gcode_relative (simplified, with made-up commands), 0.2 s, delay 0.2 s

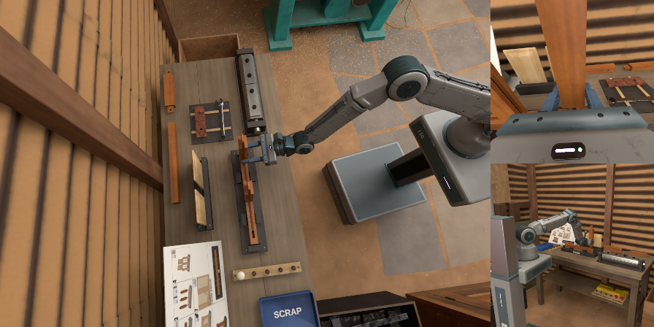R 843 -183 158, 96 -16 -25, -16 -99 0, 45. Base. Camera 923 119 1072, -8 -28 -96, -96 28 0

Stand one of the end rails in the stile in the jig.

G91 G1 X0.1 Y-0.1 Z-6.3 A0.0 B0.0 C0.0 S34.7
